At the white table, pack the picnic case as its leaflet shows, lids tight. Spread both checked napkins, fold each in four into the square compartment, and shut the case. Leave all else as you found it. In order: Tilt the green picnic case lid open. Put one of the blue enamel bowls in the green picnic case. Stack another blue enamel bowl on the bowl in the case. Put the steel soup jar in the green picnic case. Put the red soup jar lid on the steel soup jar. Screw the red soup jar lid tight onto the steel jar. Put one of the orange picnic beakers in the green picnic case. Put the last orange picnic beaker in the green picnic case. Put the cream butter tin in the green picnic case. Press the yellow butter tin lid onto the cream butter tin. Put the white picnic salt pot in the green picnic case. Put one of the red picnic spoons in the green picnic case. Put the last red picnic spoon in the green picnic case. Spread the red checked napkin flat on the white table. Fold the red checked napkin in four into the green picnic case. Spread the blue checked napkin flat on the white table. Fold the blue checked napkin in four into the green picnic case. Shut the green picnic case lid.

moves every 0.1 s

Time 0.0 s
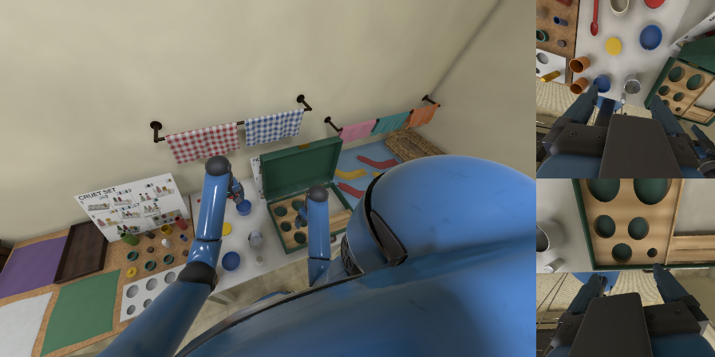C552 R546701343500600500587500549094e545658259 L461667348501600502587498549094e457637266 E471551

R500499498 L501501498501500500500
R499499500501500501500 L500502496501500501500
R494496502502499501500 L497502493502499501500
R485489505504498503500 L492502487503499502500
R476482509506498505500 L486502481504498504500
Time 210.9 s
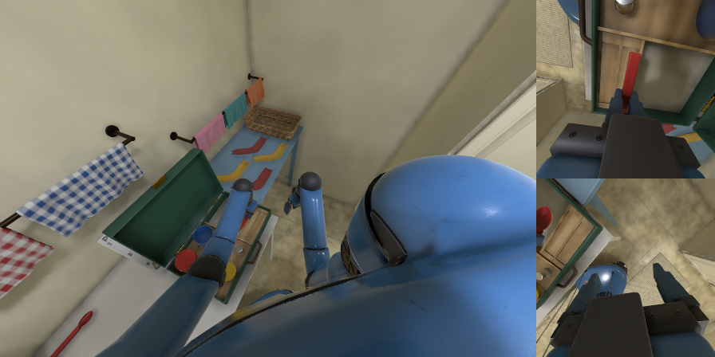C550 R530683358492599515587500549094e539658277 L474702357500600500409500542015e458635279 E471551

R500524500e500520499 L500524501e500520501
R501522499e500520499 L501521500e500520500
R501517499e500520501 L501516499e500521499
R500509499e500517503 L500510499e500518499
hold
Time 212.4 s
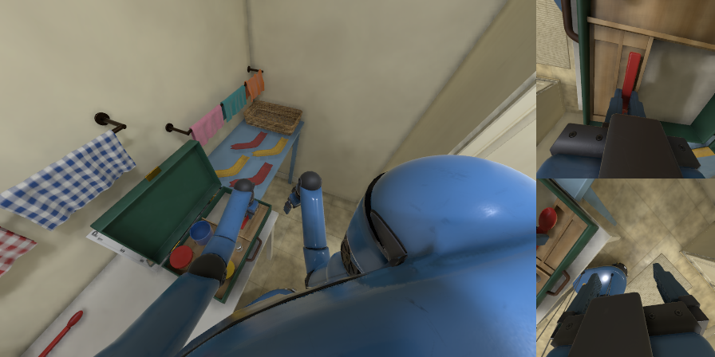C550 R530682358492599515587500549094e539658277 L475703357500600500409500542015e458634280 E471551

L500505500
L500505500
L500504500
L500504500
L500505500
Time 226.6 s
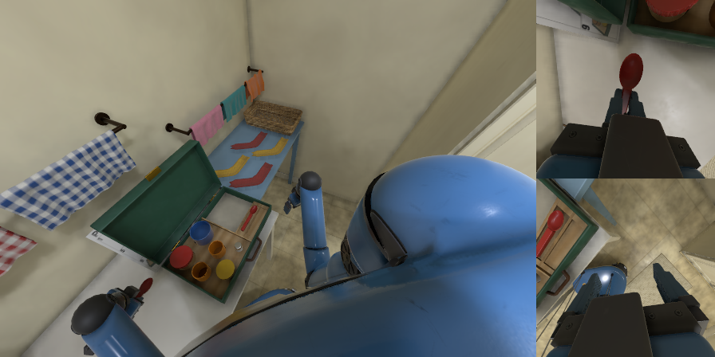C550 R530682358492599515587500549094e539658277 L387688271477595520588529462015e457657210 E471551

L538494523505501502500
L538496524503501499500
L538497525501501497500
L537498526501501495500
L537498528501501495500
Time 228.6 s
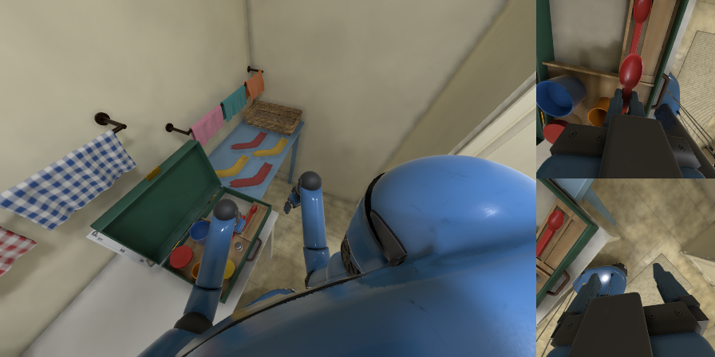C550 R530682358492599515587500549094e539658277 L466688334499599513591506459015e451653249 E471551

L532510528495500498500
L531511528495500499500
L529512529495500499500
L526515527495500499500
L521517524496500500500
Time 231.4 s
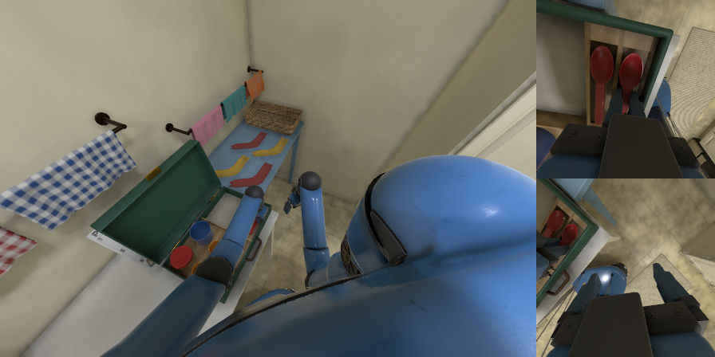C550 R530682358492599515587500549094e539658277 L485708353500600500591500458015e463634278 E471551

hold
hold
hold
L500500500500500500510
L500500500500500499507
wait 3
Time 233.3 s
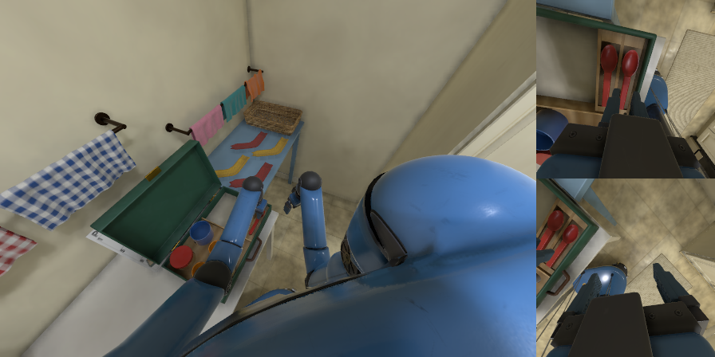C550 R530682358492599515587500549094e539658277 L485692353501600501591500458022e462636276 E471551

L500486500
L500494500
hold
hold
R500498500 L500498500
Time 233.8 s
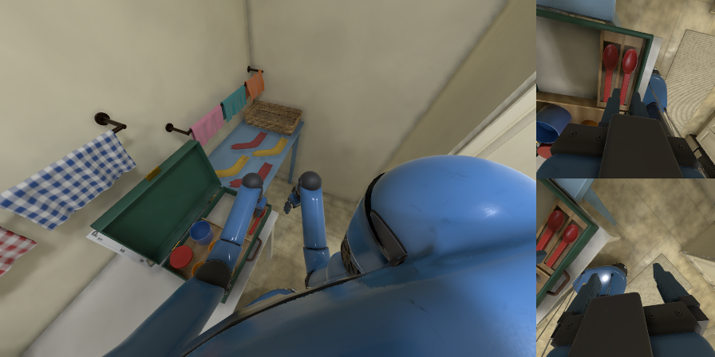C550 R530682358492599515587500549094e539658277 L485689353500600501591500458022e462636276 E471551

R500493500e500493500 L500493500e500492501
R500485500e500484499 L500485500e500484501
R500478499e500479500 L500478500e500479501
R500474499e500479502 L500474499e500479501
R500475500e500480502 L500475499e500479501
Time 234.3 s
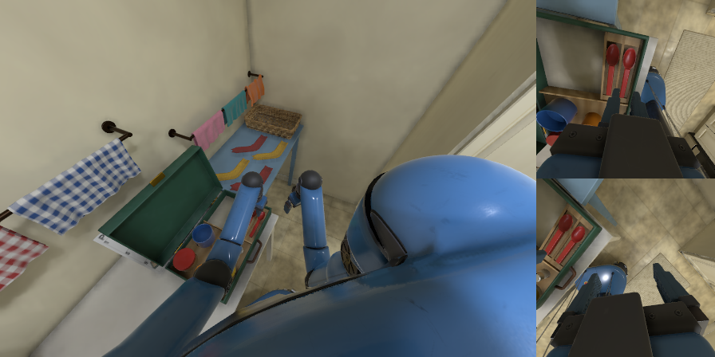C550 R530681358492599515587500549094e539659278 L485687353500600501591500458022e462637276 E471551

R500478500e500480501 L500478500e500479501
R500480500e500480500 L500480500e500479501
R500480500e500480500 L500480500e500479500
R500480500e500480500 L500480500e500479500
R500483500e500480498 L500483499e500480500
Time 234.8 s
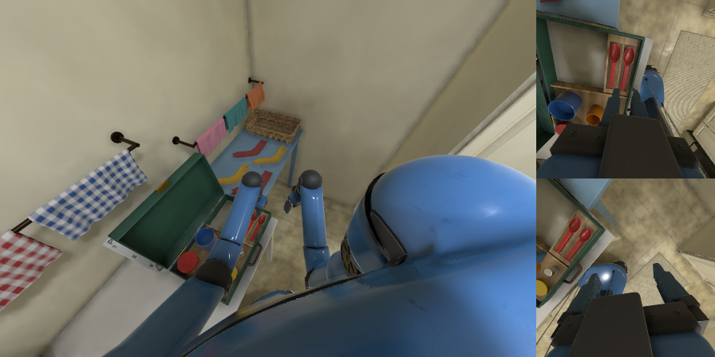C550 R530681358492599515587500549094e539658278 L485687353500600501591500458022e462636276 E471551

R500490500e500483497 L500489499e500483500
R500497499
L500500500
hold
hold
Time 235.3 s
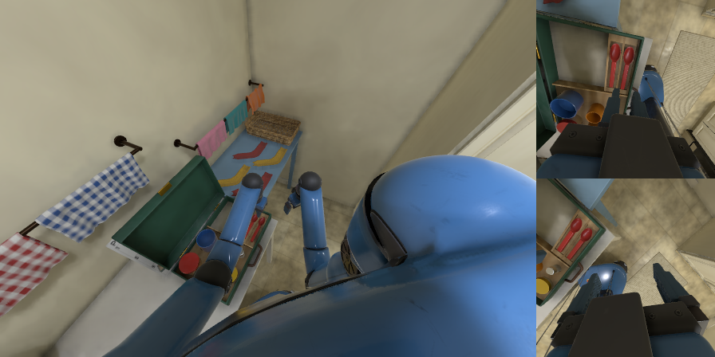C550 R530683358492599515587500549094e539658277 L485689353500600501591500458022e462636276 E471551

hold
B499500503
B495500512
B490501525
B484501538
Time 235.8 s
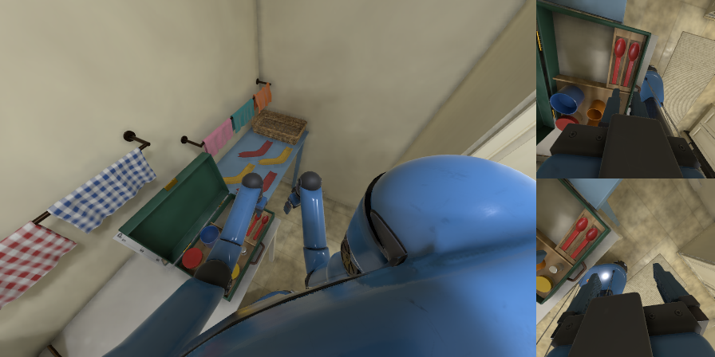C551 R530683358492599514587500549094e539658276 L485689353500600500591500458022e463636276 E471551

B479501550
B475500560
B473500567
B469497575
B469494577
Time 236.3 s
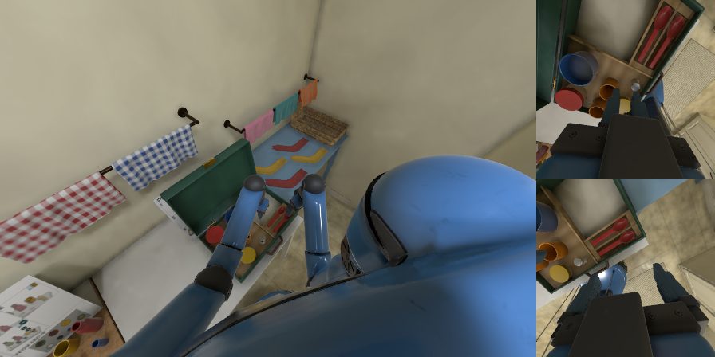C552 R536684348493599513587500549094e549657259 L491691343502600499591498459022e472638261 E471551

B471497572
B473501564
B477504555
B483503546
B489502535
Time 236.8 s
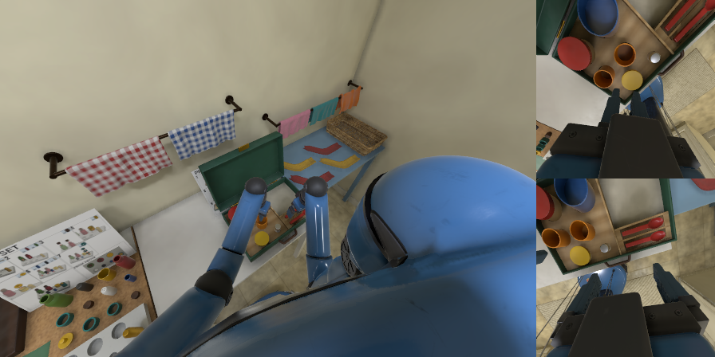C551 R535682350492598516587499549094e545658264 L490688345500600501591500458022e468640266 E471551

R498506509 B494501522
B499502509
B500510504
B498523507
L499498493 B497536512
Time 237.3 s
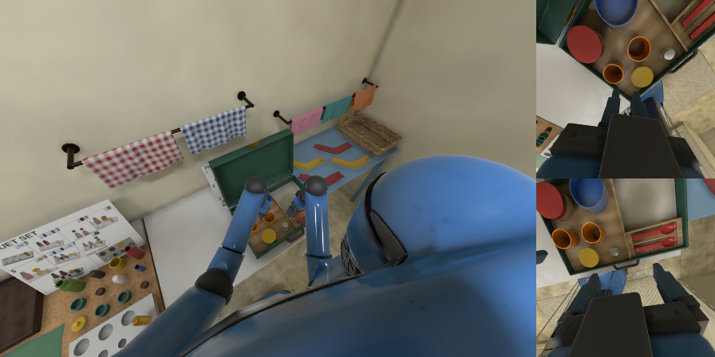C552 R533683348491599514587501549094e543658261 L489689343500600500591500458022e467639262 E471551

B497544515
L493500496500500499500 B497547516
B497542515
B498531511
B499517506
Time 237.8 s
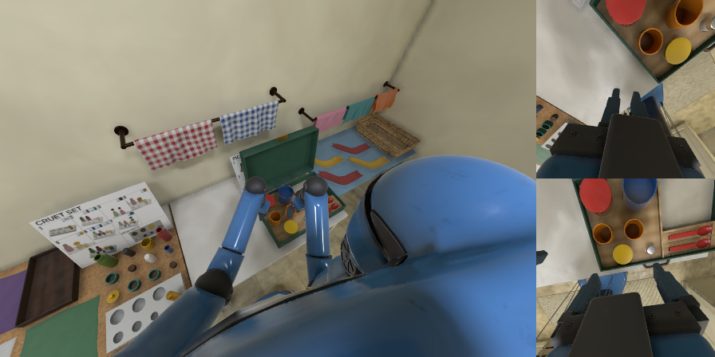C551 R537682349493599515587499549094e549658263 L492689344502600501591499459022e473639263 E471551

hold
hold
hold
hold
hold
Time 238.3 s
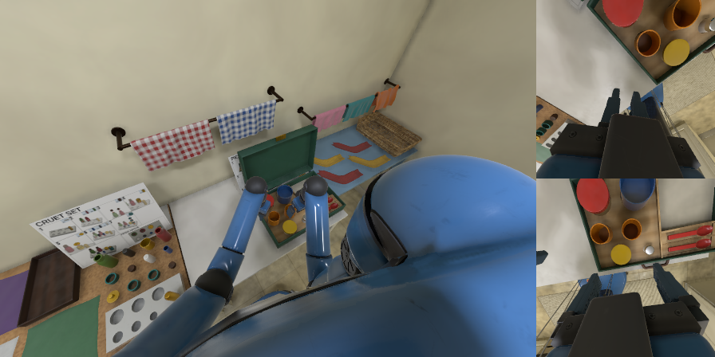C552 R535682349492599515587500549094e544658260 L490689343500600500591500459022e468639261 E471551

hold
hold
hold
hold
hold
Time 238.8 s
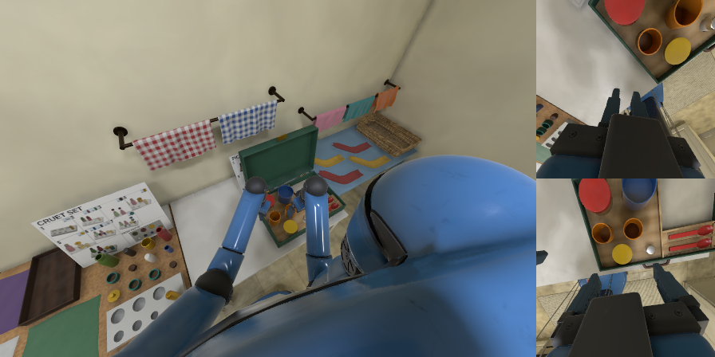C552 R535682349492599515587500549094e544658261 L490689344500600500591500459022e468639261 E471551

R499499498 L500500498 E509500
E533499
E564498
E589497
E596497
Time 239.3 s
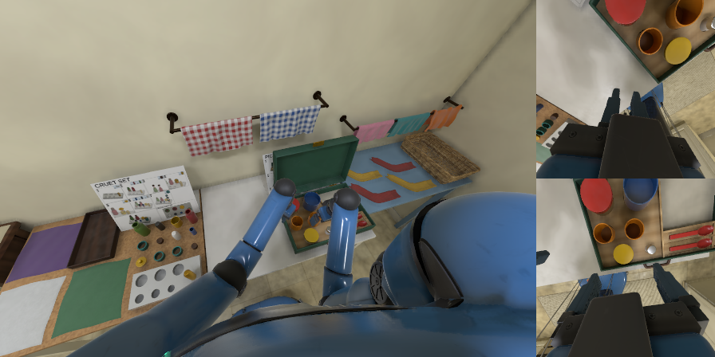C551 R565682334496599516597500523094e551658248 L521689342501600500576499435022e478640269 E487550

E581498
E551499
hold
hold
hold
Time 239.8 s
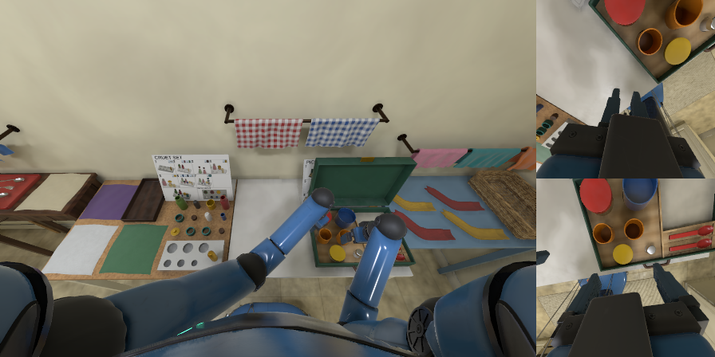C551 R586682316500599517600500500094e552658235 L545689334501600500559500419022e486640273 E500550

hold
hold
hold
R501501500501499500500 L496500499501500499500
R499499503502498501496 L491499501501500499504
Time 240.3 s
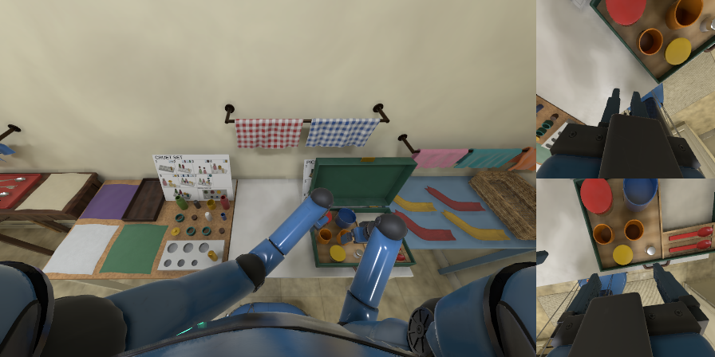C551 R586682317500598517600500501094e552658235 L544689334501600501559500419022e485640272 E500550

R497496508504496502500 L483499503502500498500
R496494512505493503491 L477498506503500496510
R494491518507491504500 L469497510504500494500
R492489522508490504486 L464494514505500493505
R490488525509489505500 L462493515505500493500
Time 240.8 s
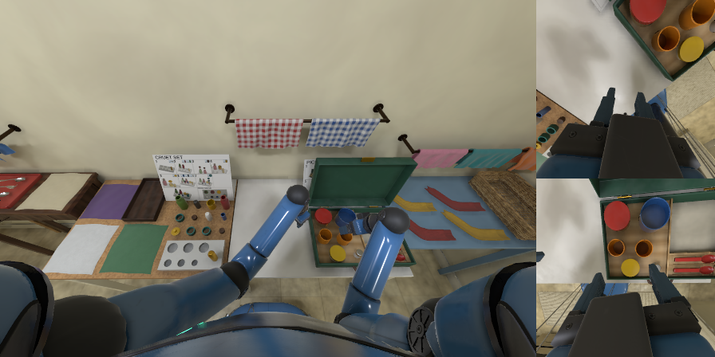C551 R582676327490595528598505517080e555658240 L528686340512599508559499419037e473647269 E500550

R488487526510488505495 L461493516505500494506
R488486526510488505500 L461492517505500494500
R487485527510488505494 L462491519506500493506
R486485528510488505500 L463490520506501492500
R485485528509488506495 L464488521506500493506
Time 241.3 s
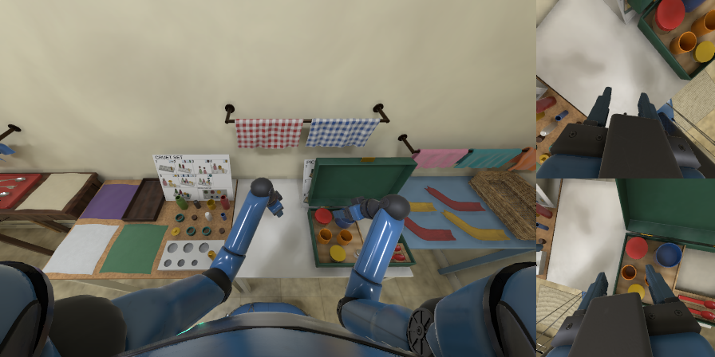C551 R574668344473587541591509541064e559657249 L506680352526595518558499419055e460652266 E500550

R485484528509489506500 L465487521506500493500
R485483529510489505496 L466487523506500492505
R484483529510488505500 L466487524506500492500
R482482530509489505500 L467485525506500492500
R481479531509490505500 L468483526506500492500
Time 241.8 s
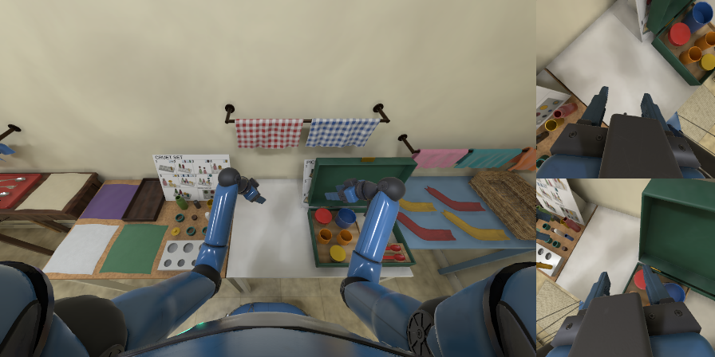C551 R564658361455576547578509561060e564654261 L487672366540587528558499419060e451652269 E500550

R480477531508491504500 L470483527507500491500
R479477530507491504500 L471482528507500491500
R477478530508491504500 L472480529507500491500
R477480531508492504500 L474478529507500491500
R477483532507492504500 L475476529507500492500
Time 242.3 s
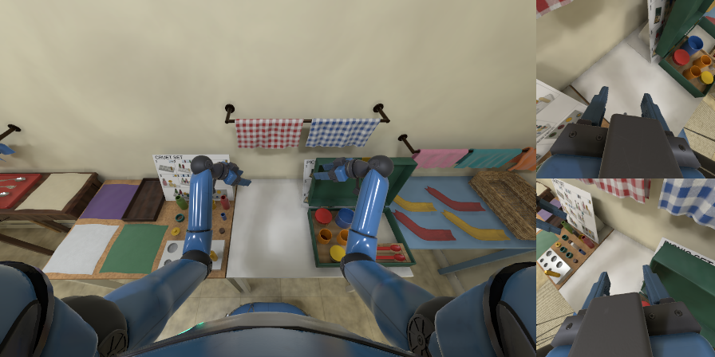C551 R553647378443566548567505574060e566647276 L472662381553576537558500418060e444648278 E500550

R477488534507492504500 L476474531507500492500
R479492535506494503500 L477473531507499492500
R481493534506495502500 L480472529507499492500
R484494531505497501500 L483472527508500493500
R487494525504498501500 L486474522507500494500
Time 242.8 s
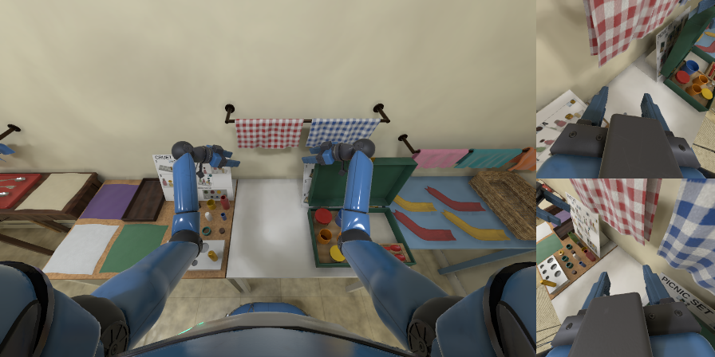C551 R541643399433558547557500582060e565639290 L460648399564561546558500418060e436640290 E500550

R490492519504499501500 L490476516506500496500
R495491512504500500500 L494479510506500498500
R498490506504500500500 L497482506505500499500
R499488502
R500487500504500499500
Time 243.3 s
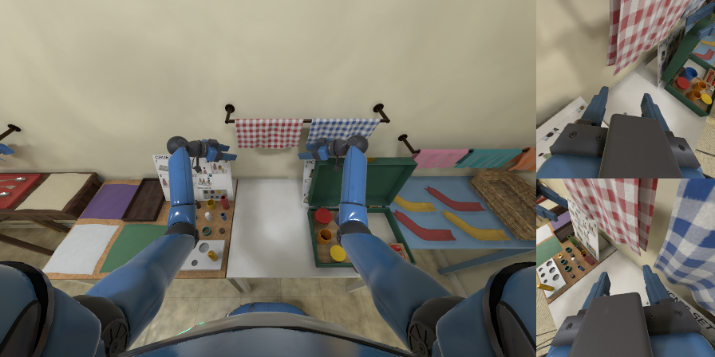C551 R538644405432557546557501582060e564635295 L457645404567558547558500418060e433636295 E500550

L500487499
hold
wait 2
R500486498
L500486498
R499486499 L499486497
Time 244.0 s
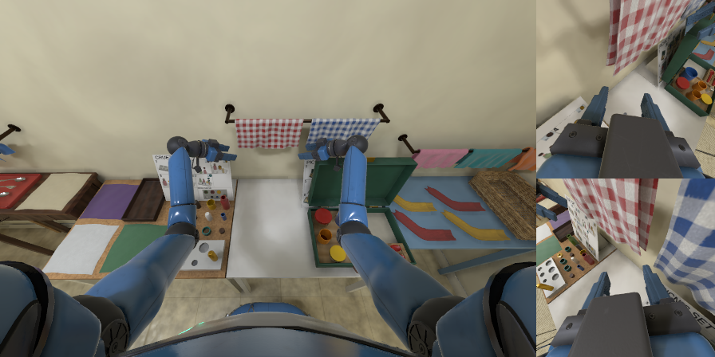C551 R538644404433558546557500582060e564635295 L457645404567558547558500418060e433636294 E500550

hold
L500487499
hold
hold
R499486502 L503487500
R497485505505500500500 L506486503
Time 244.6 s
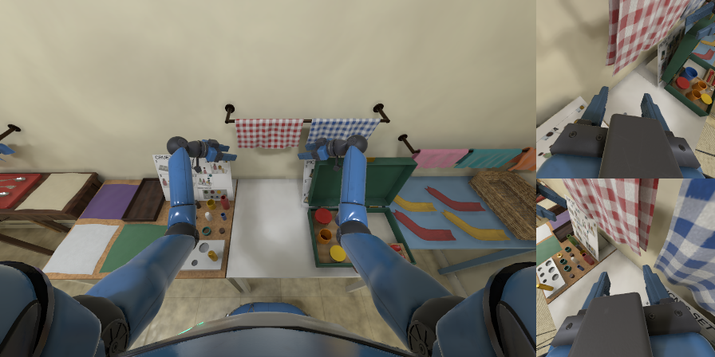C551 R538644405433558546557500582060e564635296 L457645404567558547558500418060e433636294 E500550

R495484510 L507486508505500500500
R494484514506500499500 L507485513
R491482515 L509485515506500501500
R489481514507500499500 L510483513
R488478510 L512481509
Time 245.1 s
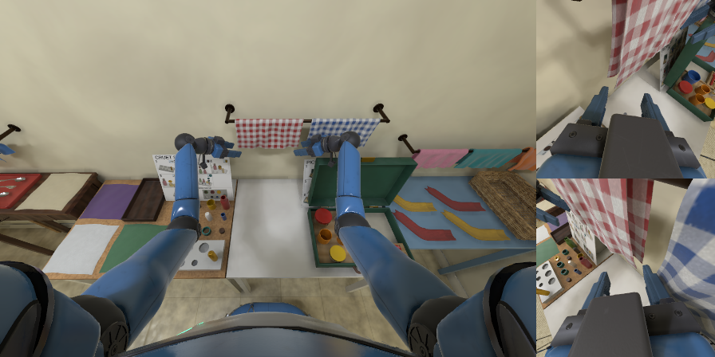C551 R533645412432557546556500583060e562630300 L462646410567557547558500418060e435632299 E500550

R488477505 L513480506
R488474504 L512477504507500500500
R488473504508500500500 L511475503
R491472503 L508476503
R495472502 L505476502
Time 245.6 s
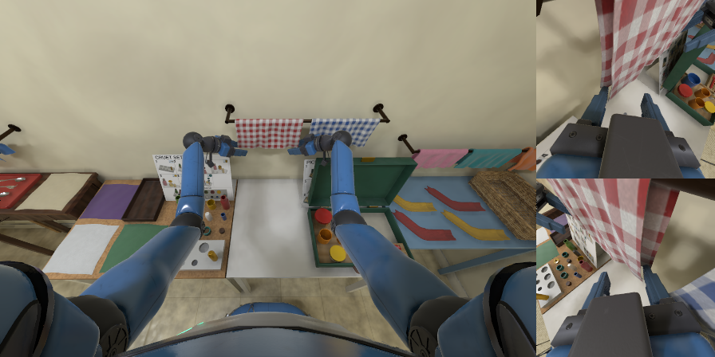C551 R527646414432557546557500582060e559629302 L468647413567557547558500418060e438631300 E500550

R497472502 L503475501
R499472501
hold
hold
hold
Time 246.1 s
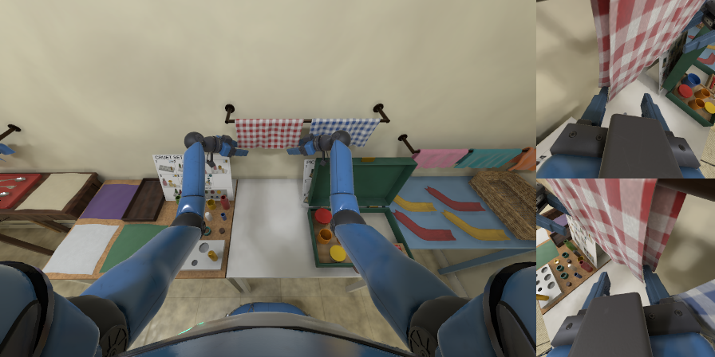C551 R527646415432557546557500582060e559629302 L469647413567557547558499418060e438631300 E500550

hold
hold
hold
hold
hold
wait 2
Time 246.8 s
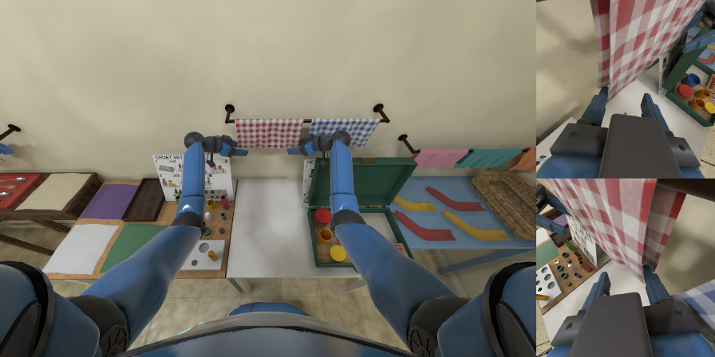C551 R527646415432557546557500582060e559629302 L469647413567557547558499418060e438631300 E500550

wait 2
R498472501508500499490 L501475501507500501490
R497472501508500499479 L503475501507500501479
R497472501 L503474501
R498472501 L502474500
hold
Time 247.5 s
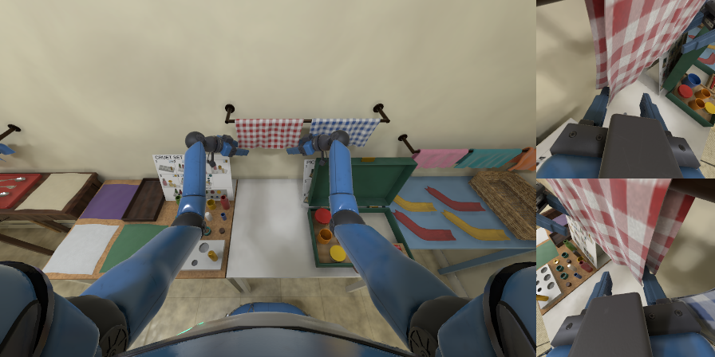C551 R526646415433558546557500582046e558629302 L470646413567558547558500418049e438631300 E500550

R499471501
R499471501508499500489 L501475501507500500489
hold
hold
R500472501508500500487 L500475500508500500487
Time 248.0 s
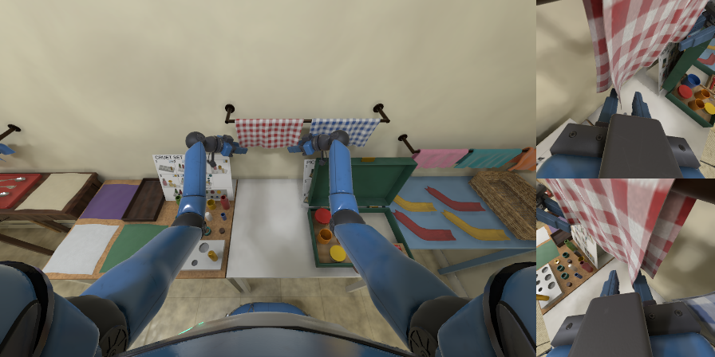C551 R525646415432557546556500583028e558629302 L470646413567558547558499418028e439631300 E500550

hold
R500471500508500499500 L500475501507500501500
L500475501
hold
R500472501508500500485 L500475500507500500485
